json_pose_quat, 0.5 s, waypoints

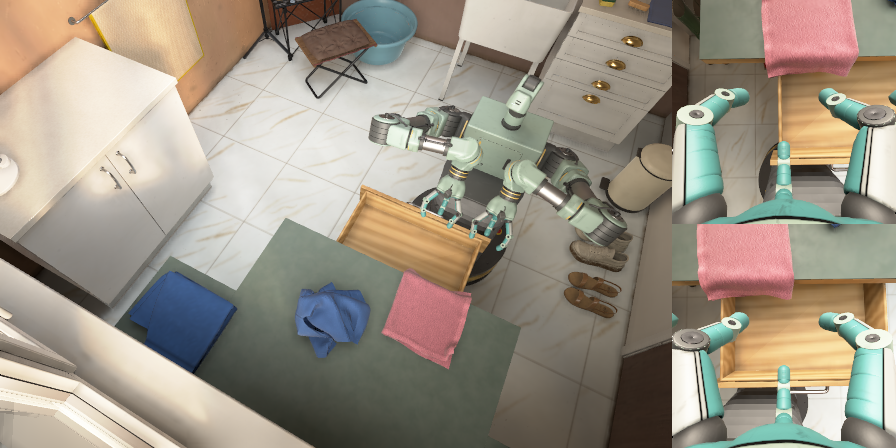R 454 -90 967, 58 0 -82, -41 -87 -29, 88, tips 0 -52 147, 45 26 146, -45 26 146. L 456 80 967, 59 0 -81, 40 -87 29, 88, tips 0 52 147, 45 -26 147, -45 -26 147. Base. Camera 1254 -57 2183, -43 -23 -87, -47 88 0
{"right": {"position": [0.454, -0.090, 0.967], "rotation": [0.077, -0.920, 0.247, -0.294], "gripper": 0.088, "thumb": [0.000, -0.052, 0.147], "index": [0.045, 0.026, 0.146], "middle": [-0.045, 0.026, 0.146]}, "left": {"position": [0.456, 0.080, 0.967], "rotation": [0.080, 0.919, 0.244, 0.298], "gripper": 0.088, "thumb": [0.000, 0.052, 0.147], "index": [0.045, -0.026, 0.147], "middle": [-0.045, -0.026, 0.147]}, "base": [0.000, 0.000, 0.000]}

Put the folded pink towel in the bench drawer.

{"right": {"position": [0.455, -0.090, 0.928], "rotation": [0.078, -0.920, 0.248, -0.295], "index": [0.045, 0.025, 0.146], "middle": [-0.044, 0.025, 0.146]}, "left": {"position": [0.456, 0.080, 0.928], "index": [0.044, -0.026, 0.147], "middle": [-0.045, -0.025, 0.147]}}
